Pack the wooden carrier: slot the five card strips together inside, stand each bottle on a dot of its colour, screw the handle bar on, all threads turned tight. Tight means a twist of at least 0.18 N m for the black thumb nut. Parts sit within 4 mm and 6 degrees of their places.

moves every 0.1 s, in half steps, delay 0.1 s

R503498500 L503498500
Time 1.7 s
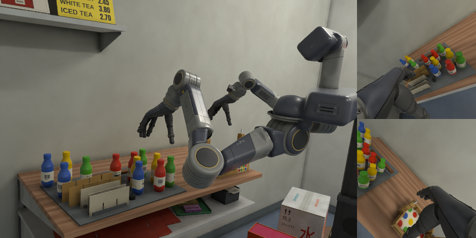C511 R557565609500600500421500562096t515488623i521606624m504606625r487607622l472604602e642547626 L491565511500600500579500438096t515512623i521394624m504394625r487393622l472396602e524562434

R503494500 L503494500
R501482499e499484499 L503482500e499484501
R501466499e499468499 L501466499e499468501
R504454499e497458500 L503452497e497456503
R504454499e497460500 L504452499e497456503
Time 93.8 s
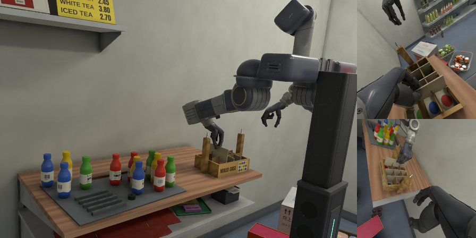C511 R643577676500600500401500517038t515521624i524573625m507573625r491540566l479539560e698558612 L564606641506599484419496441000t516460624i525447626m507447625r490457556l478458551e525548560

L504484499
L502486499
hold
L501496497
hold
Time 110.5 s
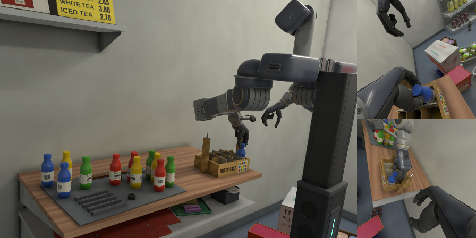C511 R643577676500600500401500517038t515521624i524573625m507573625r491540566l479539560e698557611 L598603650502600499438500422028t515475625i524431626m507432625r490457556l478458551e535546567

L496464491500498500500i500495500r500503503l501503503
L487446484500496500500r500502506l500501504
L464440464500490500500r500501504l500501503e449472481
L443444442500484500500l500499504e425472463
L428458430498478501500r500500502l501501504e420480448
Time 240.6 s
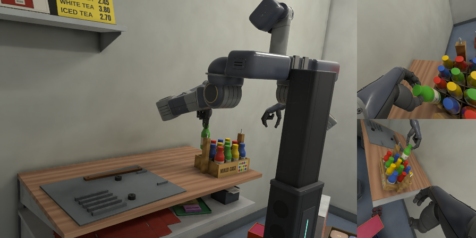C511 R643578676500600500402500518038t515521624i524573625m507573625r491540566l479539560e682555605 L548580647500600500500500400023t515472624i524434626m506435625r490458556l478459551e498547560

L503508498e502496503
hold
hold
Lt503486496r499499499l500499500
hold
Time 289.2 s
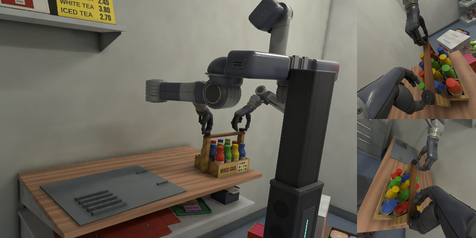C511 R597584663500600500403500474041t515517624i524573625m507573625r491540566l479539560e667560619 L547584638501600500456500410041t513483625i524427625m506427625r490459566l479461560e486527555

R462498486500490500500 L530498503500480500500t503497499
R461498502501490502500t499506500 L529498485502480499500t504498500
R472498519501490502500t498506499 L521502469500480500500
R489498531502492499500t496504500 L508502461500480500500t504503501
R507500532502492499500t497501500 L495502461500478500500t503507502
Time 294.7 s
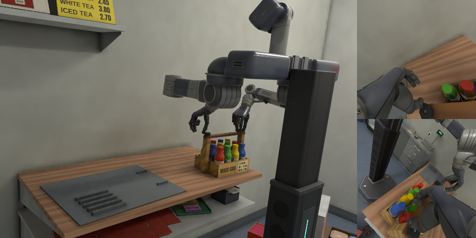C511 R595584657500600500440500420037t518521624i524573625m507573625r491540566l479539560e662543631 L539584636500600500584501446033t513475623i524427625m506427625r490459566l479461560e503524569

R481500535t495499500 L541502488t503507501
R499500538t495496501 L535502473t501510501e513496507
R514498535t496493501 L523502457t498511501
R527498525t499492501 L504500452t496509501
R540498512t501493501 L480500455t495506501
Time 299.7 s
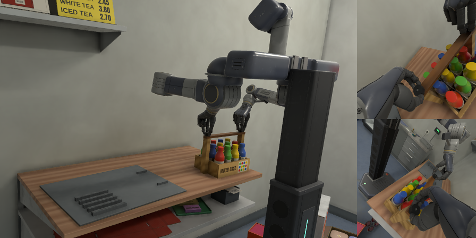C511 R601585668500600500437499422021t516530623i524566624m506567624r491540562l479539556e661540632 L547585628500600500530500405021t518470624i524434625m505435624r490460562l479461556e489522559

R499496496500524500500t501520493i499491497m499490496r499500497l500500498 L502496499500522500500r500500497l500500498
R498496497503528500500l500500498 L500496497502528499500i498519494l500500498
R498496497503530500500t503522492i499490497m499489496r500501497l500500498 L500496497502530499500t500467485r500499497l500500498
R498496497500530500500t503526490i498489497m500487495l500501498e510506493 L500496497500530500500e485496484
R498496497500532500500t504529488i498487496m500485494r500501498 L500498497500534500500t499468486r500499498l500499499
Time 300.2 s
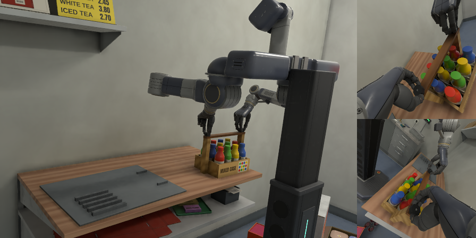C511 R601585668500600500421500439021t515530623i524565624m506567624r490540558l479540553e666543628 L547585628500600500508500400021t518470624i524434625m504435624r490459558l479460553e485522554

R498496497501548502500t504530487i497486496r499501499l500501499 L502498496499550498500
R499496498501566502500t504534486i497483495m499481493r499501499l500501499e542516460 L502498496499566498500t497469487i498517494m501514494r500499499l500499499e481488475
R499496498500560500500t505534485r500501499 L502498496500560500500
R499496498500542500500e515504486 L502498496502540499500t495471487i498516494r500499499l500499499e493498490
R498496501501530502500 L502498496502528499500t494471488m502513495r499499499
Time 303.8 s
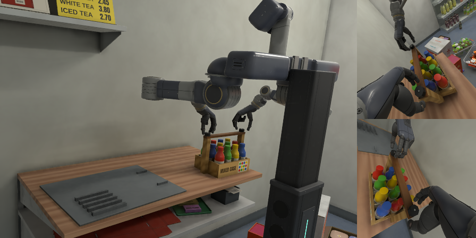C511 R601581668500600498402500520050t515515625i524579625m506579625r490541566l479539559e681546613 L547581628501600500436500424050t515486624i524421625m506421625r490460566l478461559e480522548

R526432495500520500500e518462494 L494432472500466500500
R545432496500520500500 L489432453500466500500
R559440495500520500500 L487440437500464500500
R561456494500520500500 L485458438500464500500
R549474495500520500500 L488474451500466500500
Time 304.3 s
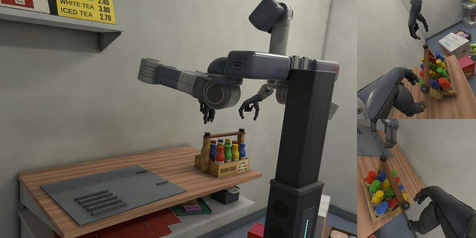C511 R611564667500600499408501538050t515514625i524580625m506580625r490541566l479539559e688538607 L545564617500600501464501407050t515486624i524421625m506421625r490460566l479461559e477505538

R529488498500516500500 L493488470499474498500
R510496500 L497496487e504482495
Le502492499
hold
hold
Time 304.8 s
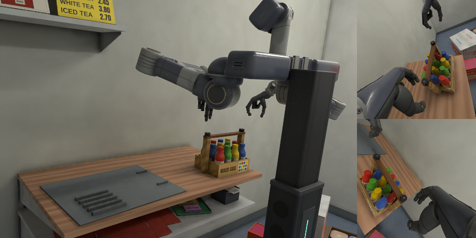C511 R617562668500600499412501547050t515514625i524580625m506580625r490541566l479539559e689538604 L543562612501600500478501402050t515486624i524421625m506421625r490460566l479461559e477501536

hold
hold
hold
hold
hold
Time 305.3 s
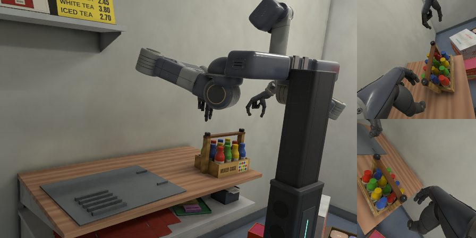C511 R617562667500600499411501546050t515514625i524580625m506580625r490541566l479539559e689538604 L543562612501600500478501403050t515486624i524421625m506421625r490460566l479461559e477501536

hold
hold
hold
hold
hold
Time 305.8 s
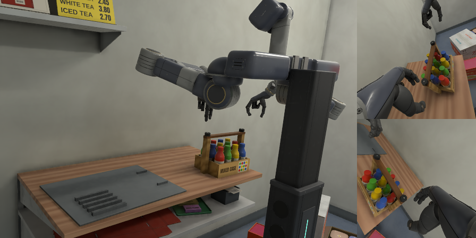C511 R617562667500600499411501546050t515514625i524580625m506580625r490541566l479539559e689538604 L543562612501600500478500403050t515486624i524421625m506421625r490460566l479461559e477501536

hold
hold
hold
hold
hold
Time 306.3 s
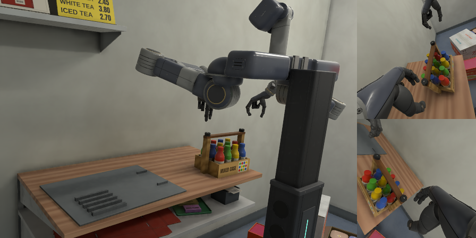C511 R617562667500600499411501546050t515514625i524580625m506580625r490541566l479539559e689538604 L543562612501600500478500403050t515486624i524421625m506421625r490460566l479461559e477501536

done
